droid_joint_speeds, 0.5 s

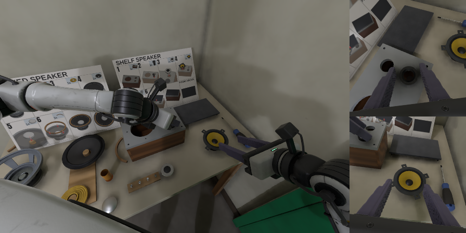R joints 14 28 -23 136 -145 80 7, 453 -81 138, 59 49 -64, 64 -76 0, 68. L joints 80 55 -91 130 -136 69 69, 491 156 134, 61 -16 -78, -26 -97 0, 52. Torso joints 366. Base. Head 18 46. Camera 147 25 536, 66 22 -72, 31 -95 0

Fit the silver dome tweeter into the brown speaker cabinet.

[0.00, 0.00, 0.00, 0.00, 0.00, 0.00, 0.00, 0.47, 0.09, 0.05, 0.09, 0.10, 0.16, 0.10, -0.03, 0.60, 0.000, 0.000, 0.000, 0.000, 0.00, 0.00]
